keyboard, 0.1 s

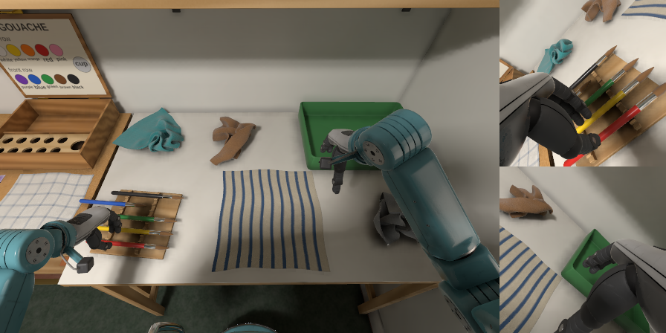R 189 440 347, 0 100 0, 0 0 100, 96, tips 15 -12 123, 21 106 124, 4 106 125. L -343 576 234, 0 100 -1, -8 -1 -100, 24, tips 15 -27 124, 21 -66 125, 4 -66 125. Base. Head 0 52. Camera 651, 0 78 62, 100 0 0

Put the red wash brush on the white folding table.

L> f1
